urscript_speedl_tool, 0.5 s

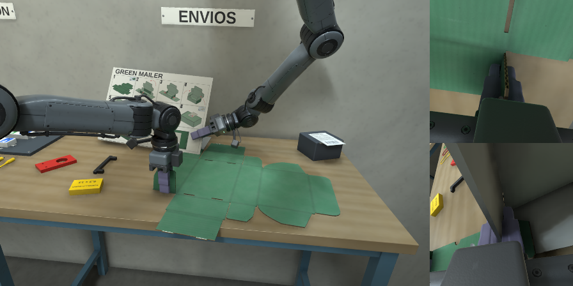R -64 371 957, -92 39 -5, 16 49 86, 7. L -126 416 667, -1 100 1, -24 1 -97, 7. Base. Camera 435, 1 38 92, 100 -3 0

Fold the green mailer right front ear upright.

speedl(in_tool([0.000, 0.000, 0.000, 0.00, 0.00, 0.00]), a=5) # right
rq_move(254) # right
speedl(in_tool([-0.007, -0.002, 0.000, 0.00, 0.00, 0.00]), a=5) # left
rq_move(255) # left
set_base([0.000, 0.000, 0.000])
